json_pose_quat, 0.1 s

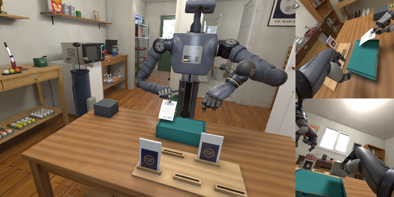R 453 -77 158, 87 28 -39, 45 -17 88, 0, tips 15 43 124, 17 53 125, 7 45 63, -10 43 56, -22 41 51. L 541 120 184, -13 -11 -99, -62 78 -1, 26, tips 16 -18 124, 15 -76 126, 6 -43 74, -10 -40 66, -21 -39 60. Base. Camera 1274 31 477, -90 -26 -35, -29 96 3
{"right": {"position": [0.453, -0.077, 0.158], "rotation": [0.251, 0.589, 0.592, 0.490], "gripper": 0.000, "thumb": [0.015, 0.043, 0.124], "index": [0.017, 0.053, 0.125], "middle": [0.007, 0.045, 0.063], "ring": [-0.010, 0.043, 0.056], "little": [-0.022, 0.041, 0.051]}, "left": {"position": [0.541, 0.120, 0.184], "rotation": [0.079, 0.328, -0.941, 0.032], "gripper": 0.026, "thumb": [0.016, -0.018, 0.124], "index": [0.015, -0.076, 0.126], "middle": [0.006, -0.043, 0.074], "ring": [-0.010, -0.040, 0.066], "little": [-0.021, -0.039, 0.060]}, "base": [0.000, 0.000, 0.000]}

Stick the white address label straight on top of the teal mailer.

{"right": {"position": [0.470, -0.030, 0.157], "rotation": [0.249, 0.588, 0.594, 0.489], "thumb": [0.016, 0.053, 0.120], "index": [0.018, 0.043, 0.121], "ring": [-0.010, 0.044, 0.055], "little": [-0.021, 0.041, 0.051]}, "left": {"rotation": [0.079, 0.328, -0.941, 0.033], "little": [-0.022, -0.039, 0.060]}}
